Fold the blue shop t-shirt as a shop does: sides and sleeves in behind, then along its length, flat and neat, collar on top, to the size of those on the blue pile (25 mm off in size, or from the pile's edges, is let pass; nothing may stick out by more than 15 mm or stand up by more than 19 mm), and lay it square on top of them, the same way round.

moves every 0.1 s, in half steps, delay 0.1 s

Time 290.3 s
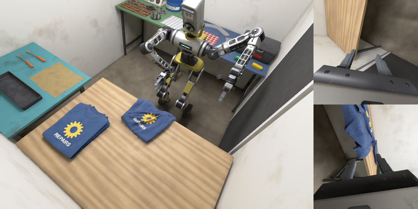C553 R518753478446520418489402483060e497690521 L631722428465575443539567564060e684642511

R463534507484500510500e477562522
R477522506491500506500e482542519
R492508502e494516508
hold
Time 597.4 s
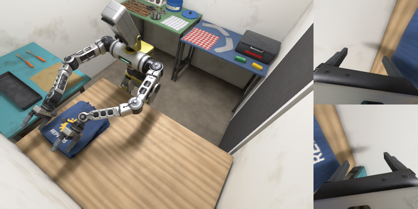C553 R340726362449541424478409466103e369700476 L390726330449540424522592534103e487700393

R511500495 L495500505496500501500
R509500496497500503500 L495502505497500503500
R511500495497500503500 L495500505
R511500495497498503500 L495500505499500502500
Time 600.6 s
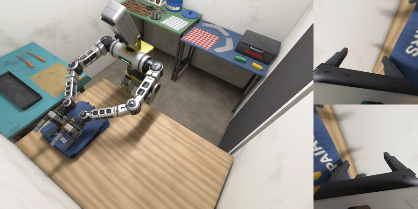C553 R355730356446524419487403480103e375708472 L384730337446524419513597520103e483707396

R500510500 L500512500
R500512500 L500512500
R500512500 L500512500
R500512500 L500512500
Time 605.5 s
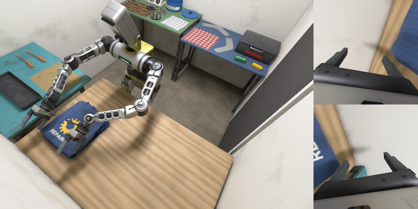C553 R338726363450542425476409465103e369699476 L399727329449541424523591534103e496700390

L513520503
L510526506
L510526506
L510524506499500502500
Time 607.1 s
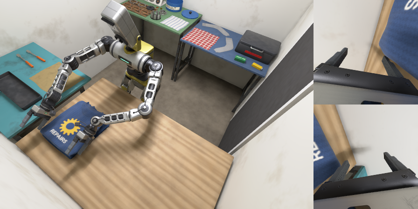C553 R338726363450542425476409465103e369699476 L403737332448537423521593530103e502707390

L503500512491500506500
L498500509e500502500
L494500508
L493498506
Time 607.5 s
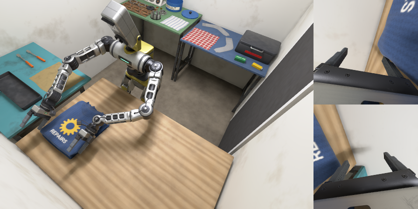C553 R338726363450543425476409465103e369699476 L403737334447531421517595526103e502709390

L495500503
L495500503
L493500504
L493500506
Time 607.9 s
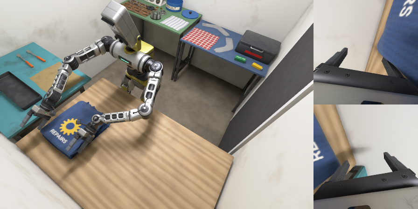C553 R338726363450543425476409465103e369699476 L402737335447531421517595526103e502709390

L493500506
L493500506
L493500504
L493502504
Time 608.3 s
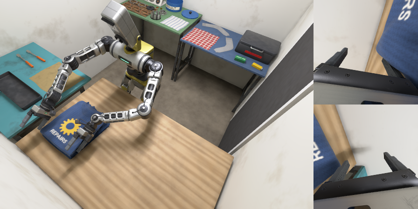C553 R338726363450542425476409465103e369699476 L401737336447531421517595526103e500709390

L493500504
L495500505
L495500505
hold
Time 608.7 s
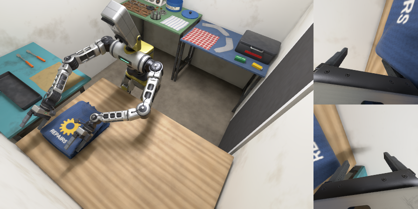C553 R338726363450542425476409465103e369699476 L399737337447531421517595526103e499709391

L498500500
hold
hold
L503498497
L509496494
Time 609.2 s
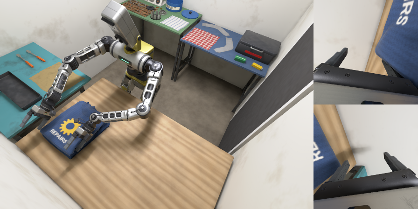C553 R338726363450543425476409465103e369699476 L399737337447531421517595526103e499709391

L512496491
L510496491498500500500
L510496491
L509496494
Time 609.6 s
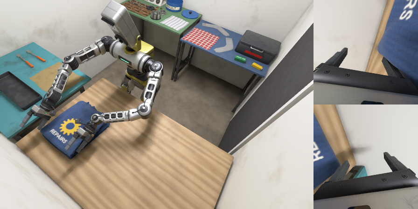C553 R338726363450542425476409465103e369699476 L401736335447531421517595525103e500709390

L504488493502500500500
L498480490506500499500
L497476488505500497500
L496476491505500495500
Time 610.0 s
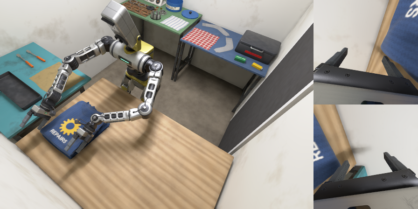C553 R338726363450542425476409465103e369699476 L402733333448533421518594528103e501707390

L496476491505500497500
L494478491505500497500
L484482494503500497500
L472488495503500497500
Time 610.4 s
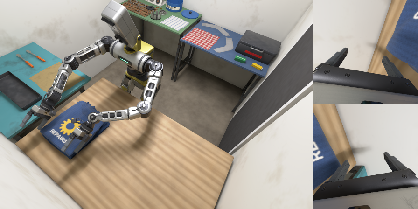C553 R338726363450542425476409465103e369699476 L401728331449537423521593531103e500703389

L468492496503500497500
L468492496503500497500
L470492495503500497500
L470492495504500499500
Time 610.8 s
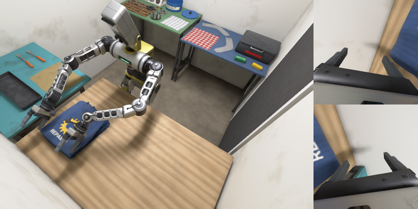C553 R338726363450543425476409465103e369699476 L393726330449541424523591534103e490700392

L481494499
hold
hold
hold
hold
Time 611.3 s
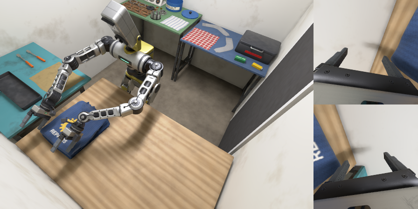C553 R338726363450542425476409465103e369699476 L391726330449541424523591535103e487699393

L514504505
L530504511498500500500e533496484
L536504514e543500483
L532504515498500500500e536506487
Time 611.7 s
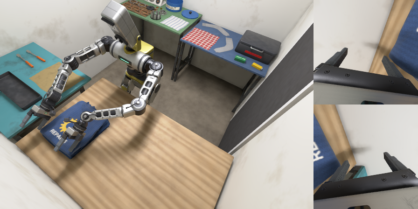C553 R338726363450542425476409465103e369699476 L396726332449540424523591534103e494699390

L532508515498500500500e536508489
L532504515497500503500
L534504514
L532506515498500500500
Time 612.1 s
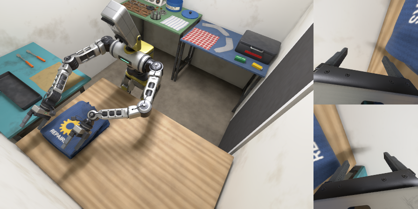C553 R338726363450542425476409465103e369699476 L402727335449539423521592532103e500701389

L529512516497498503500
L523518517495500503500
L519522520495500503500
L521522519495500503500
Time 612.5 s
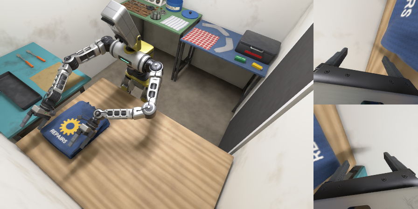C553 R338726363450543425476409465103e369699476 L408730339448535422520594529103e507703388

L521520519495500503500
L521520517497500503500
L512520516497500503500
L505516511497500503500
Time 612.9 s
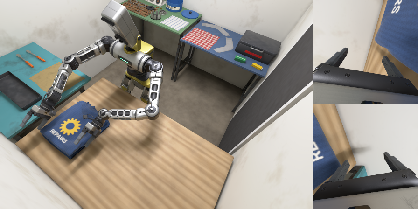C553 R338726363450542425476409465103e369699476 L412735343448531421517595526103e512708389

L500516508497500503500
L498514507497500503500
L496510507
L495502505
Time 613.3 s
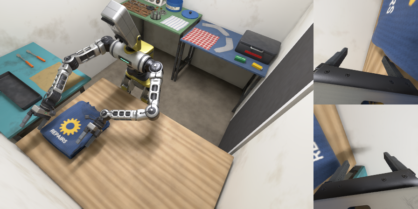C553 R338726363450543425476409465103e369699476 L412738345447528420516596524103e512711389

L495500503
L493500504
L493500504
L493500506
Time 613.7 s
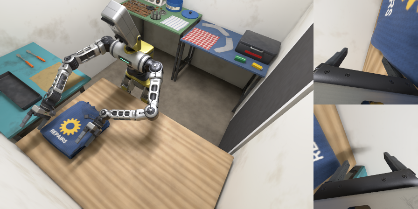C553 R338726363450543425476409465103e369699476 L410738346447528420516596524103e511711390

L493500506
L493500506
L495500503e494496500
L495500503e494496500
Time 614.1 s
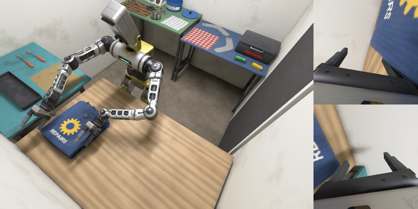C553 R338726363450543425476409465103e369699476 L409738347447528420516596524103e510711390

L493500504e492498500
L493500506
L493500506
L493500506
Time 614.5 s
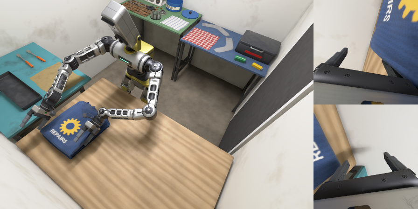C553 R338726363450543425476409465103e369699476 L407738348447528420516596524103e508711390

hold
hold
L503500497
L507498494
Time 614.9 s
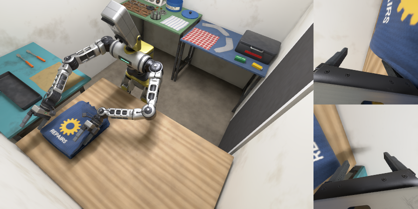C553 R338726363450542425476409465103e369699476 L407738348447528420516596524103e507711390

L510496491
L510494491501500498500
L508496492
L508494492
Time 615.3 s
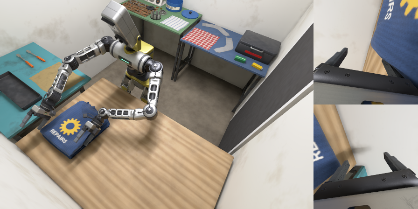C553 R338726363450542425476409465103e369699476 L409737347447529420517596524103e509710389

L506486492503500497500
L500478494505500497500
L499474494507500496500
L498476492507500496500
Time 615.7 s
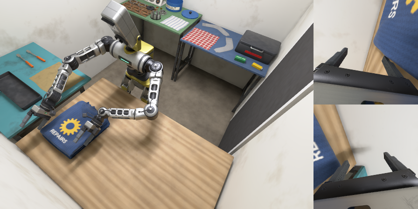C553 R338726363450542425476409465103e369699476 L410734345448533421518595527103e510708389

L498476492505500497500
L497478495507500494500
L484480496509500494500
L474484496511500493500
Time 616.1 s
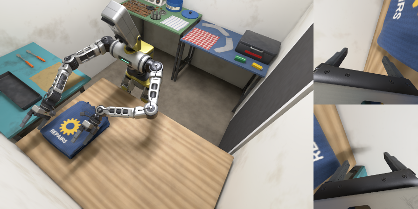C553 R338726363450542425476409465103e369699476 L409729344449539423522592532103e510704388

L468488498512500491500
L468488498512500491500
L468488496512500491500
L472488497512500491500
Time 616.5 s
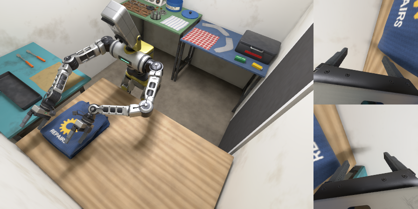C553 R338726363450543425476409465103e369699476 L402726343452549427527587540103e502699388

L483492498
L494496500502500500500
hold
hold
Le502494500
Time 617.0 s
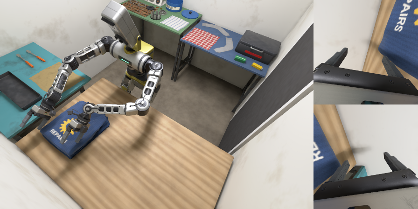C553 R338726363450542425476409465103e369699476 L399725342453553429530585544103e497697389

R500490500e500484500 L500492500e500482500
R500474500e500470500 L500474500e500470500
R500458500e500458500 L500458500e500458500
R500450500e500452500 L500450500e500452500
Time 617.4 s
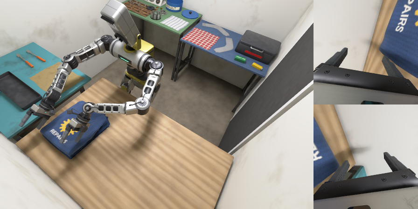C553 R338723363450542425477409465103e369696476 L399722342453553429530585544103e497693389

R500446500e498448500 L500446500e500450500
R500450500e498452500 L500450500e500454500
R500458500e500460500 L500458500e500460500
R500472500e502468500 L500472500e500466500
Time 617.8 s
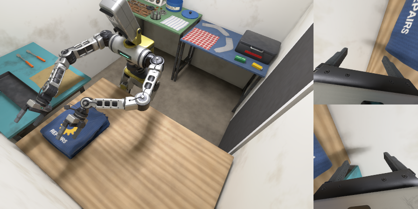C553 R338712363450542425476409465103e369685476 L399711342453553429530585544103e497683389

Re502486500
hold
hold
hold
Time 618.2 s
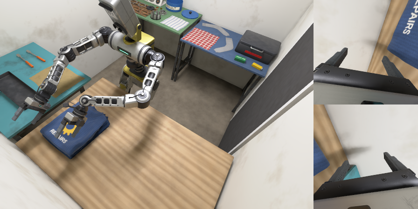C553 R338709363450543425476410465103e369681476 L399707342453553429530585544103e497679389

hold
R509504518507500494500 L511504512507500494500
R520508538516500490500 L520510522514500490500
R526508545517500487500 L523508525516500490500
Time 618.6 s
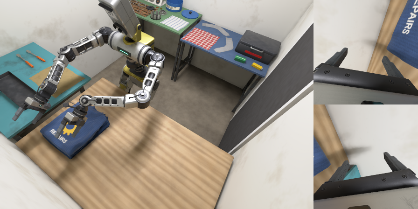C553 R339709364450545426475411463103e368681477 L400708343454555431531583546103e497678389

R528508545519500487500 L521510526516500490500
R525510543519500487500e483480523 L522512523516500488500
R525508543519500485500 L521510526516500488500
R526510545519500485500 L521510526516500488500
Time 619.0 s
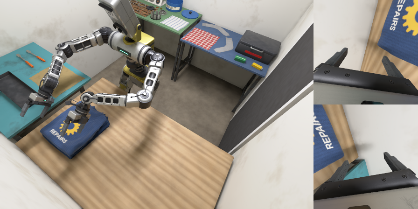C553 R344711374455559433467419451103e363678483 L405710349459567438537574556103e499677388

R528508545519500487500 L521510526516500488500
R527510543519500487500 L523512525516500488500
R525508543519500487500 L523510525518500489500
R525510543519500485500 L523510525518500489500
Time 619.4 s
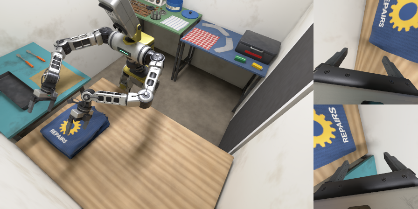C553 R350713384461572443460431440103e361676487 L409712355465577447543564564103e500676388

R526510545519500485500 L521510526516500488500
R526510545519500487500 L521512526516500488500
R523508544519500487500 L521512526516500490500
R525510543519500487500 L523512525516500490500
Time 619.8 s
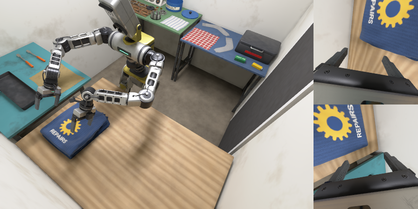C553 R355715394469583454454445431103e359675491 L414714361471586457548552571103e501676388

R525510543519500487500 L523510525516500488500
R526510545519502487500 L521510526516500488500
R523508542517502487500e496492509 L518510524514500490500e504494499
R515504525510500491500 L512508516509500494500
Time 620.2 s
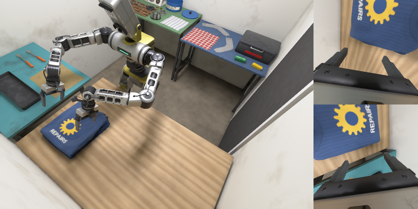C553 R360717404477592467449460424103e358674493 L418717366478592468551539577103e502676387

L505502505503500497500
R500502500 L500500500
hold
hold
